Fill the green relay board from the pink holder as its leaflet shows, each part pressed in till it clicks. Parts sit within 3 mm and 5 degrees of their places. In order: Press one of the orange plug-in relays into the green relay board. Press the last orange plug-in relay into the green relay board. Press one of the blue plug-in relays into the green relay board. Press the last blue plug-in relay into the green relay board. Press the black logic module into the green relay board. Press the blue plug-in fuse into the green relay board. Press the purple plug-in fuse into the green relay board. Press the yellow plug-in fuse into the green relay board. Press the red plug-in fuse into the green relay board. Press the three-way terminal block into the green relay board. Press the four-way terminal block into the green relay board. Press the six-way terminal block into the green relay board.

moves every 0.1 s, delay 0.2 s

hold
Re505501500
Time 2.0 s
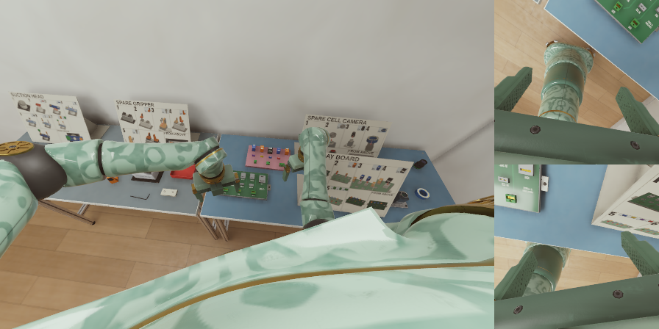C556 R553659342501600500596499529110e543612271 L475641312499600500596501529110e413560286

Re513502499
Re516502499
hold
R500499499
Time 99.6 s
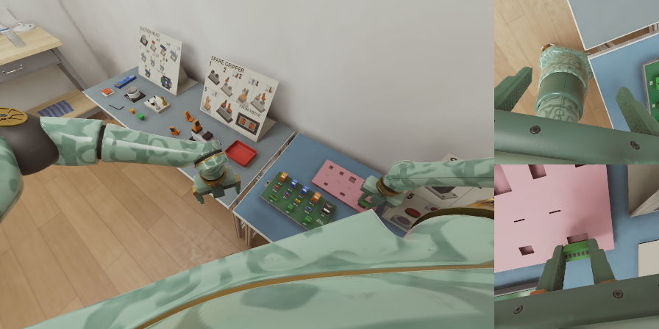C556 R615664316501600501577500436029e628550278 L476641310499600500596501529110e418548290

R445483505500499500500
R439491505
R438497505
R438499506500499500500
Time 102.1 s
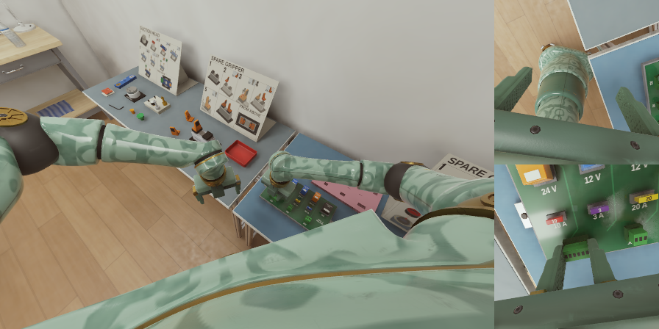C556 R527666324501600501578500437029e591590297 L476641310499600500596501529110e418548290

R500510499
hold
hold
R500504499
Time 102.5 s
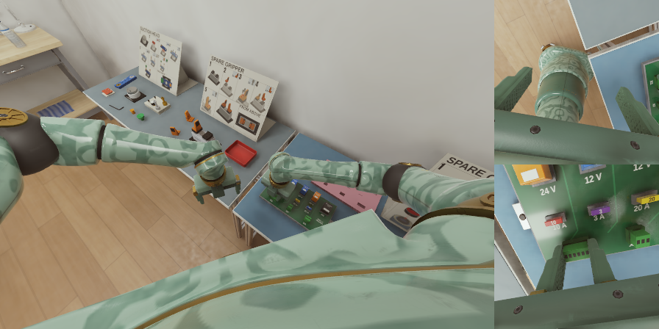C556 R527668325501600501578500437029e590591298 L476641311499600500596501529110e418548290

R500499499
R500498499
hold
hold
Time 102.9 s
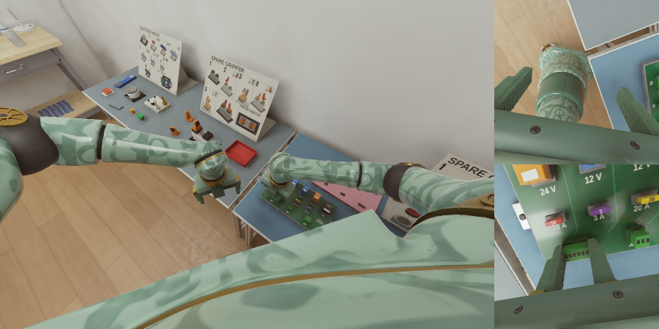C556 R528667324501600501578500437029e590591297 L476641310499600500596501529110e418548289

R500497499500500500511
hold
R500499500
hold
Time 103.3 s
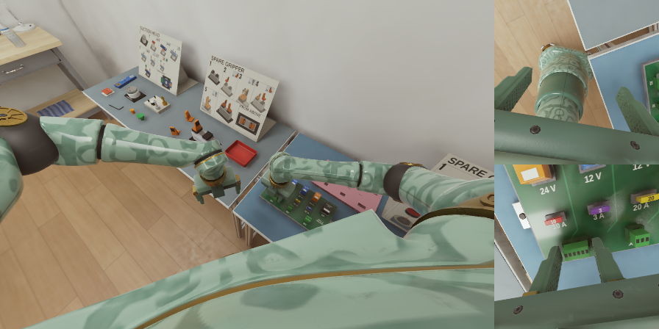C556 R527667324501600501578500437041e590590297 L476641310499600500596501529110e418548290

R500497500
R500491500
R500482500
R500473500
R506468499500500500530
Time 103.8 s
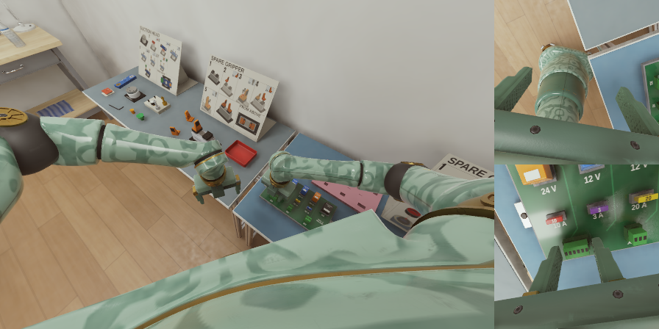C556 R527665324501600501578500437040e591590297 L476641310499600500596501529110e418548290

R514467498
R520467497
R521468497
R518473497
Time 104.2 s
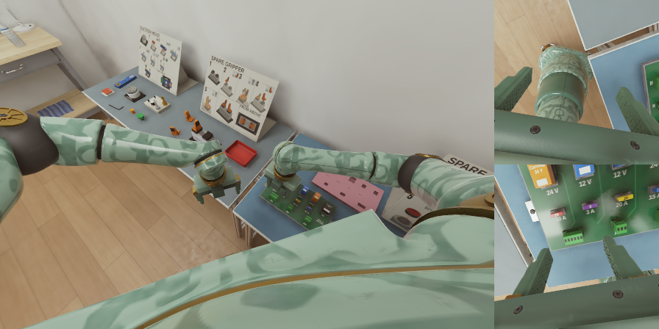C556 R530652324500600502578501437070e597584299 L476641310499600500596501529110e418548290

R513480498
R508488499
hold
R501499499
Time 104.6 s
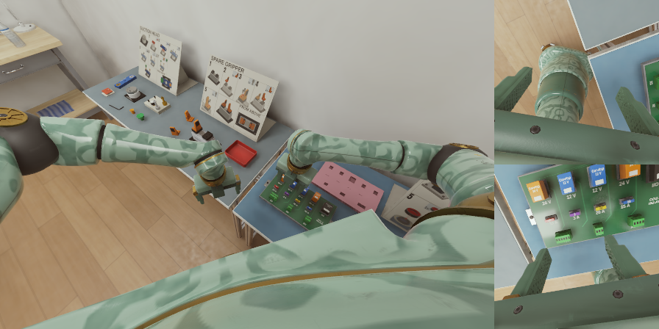C556 R537641323500600502578501437070e605576299 L476641310499600500596501529110e418548290

hold
hold
hold
hold
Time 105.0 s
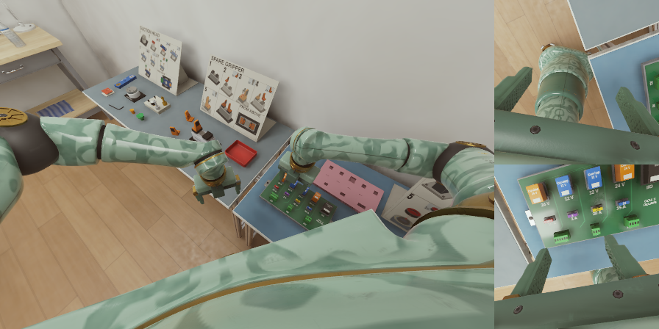C556 R538639322500600501578500437070e606575298 L476641310499600500596501529110e418548290

hold
hold
hold
hold
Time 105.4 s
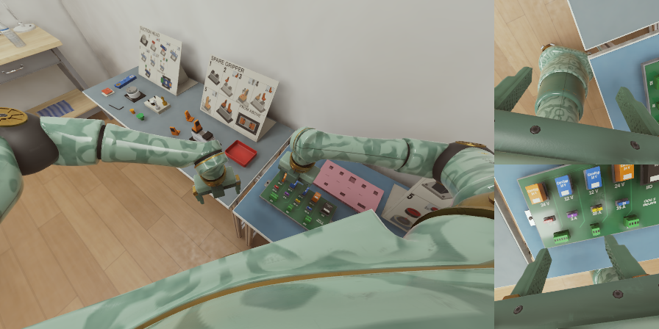C556 R539640322501600501578500437070e606575298 L476641310499600500596501529110e418548290

hold
hold
hold
hold
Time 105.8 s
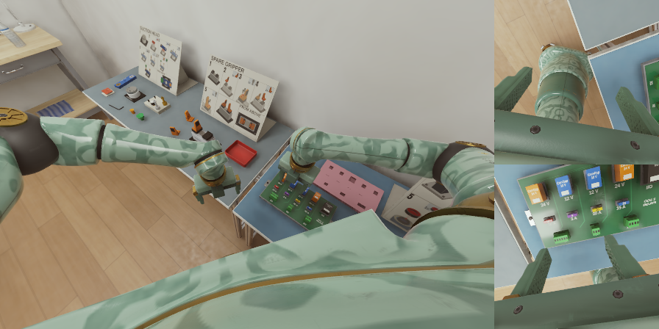C556 R539640322501600501578500437070e606575298 L476641310499600500596501529110e418548290

done
